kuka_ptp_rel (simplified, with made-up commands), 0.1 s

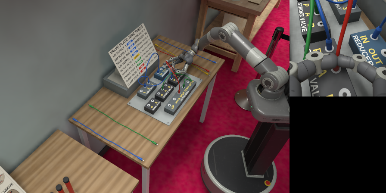R joints 48 68 -13 75 49 91 -79, 601 -379 928, 66 55 -51, 64 -77 0, 0, tips 0 -11 158, 30 95 176, 0 7 160, -30 95 177. Torso joints 862. Base. Camera 745 1179 2344, 4 -67 -74, -100 -6 0

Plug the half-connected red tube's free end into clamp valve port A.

PTP_REL {A1 0.00, A2 0.06, A3 0.00, A4 -0.08, A5 0.00, A6 0.01, A7 0.03}
SET_thumb({thumb_x 0.0, thumb_y -12.0, thumb_z 6.1})
SET_index({index_x 0.0, index_y 10.0, index_z -5.0})
SET_middle({middle_x 0.0, middle_y 16.0, middle_z 9.0})
SET_ring({ring_x 0.0, ring_y 13.0, ring_z -8.0})
